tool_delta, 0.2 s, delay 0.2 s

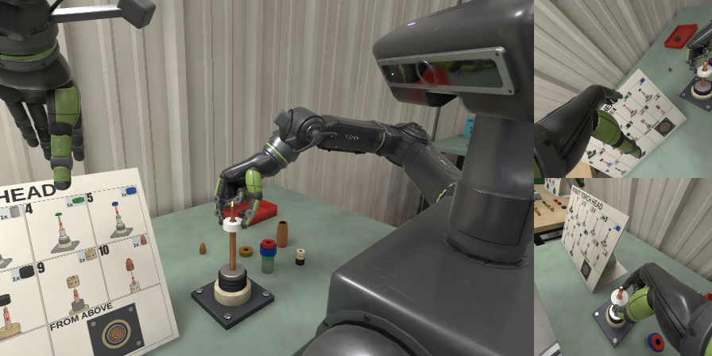R -55 254 538, -13 87 -48, -95 2 30, 18, tips 15 23 124, 15 67 125, 7 45 63, -10 43 56, -22 42 51. L -239 111 376, -1 100 1, 42 1 -91, 96, tips 15 12 123, 21 -106 124, 4 -106 125, -13 -107 122, -28 -104 102. Base. Camera 429, 1 30 95, 100 -3 0

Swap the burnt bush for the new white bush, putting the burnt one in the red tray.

R492500514500500500485t501511497i502489497m500500500r500500500l500500501 L500500500 B500500500
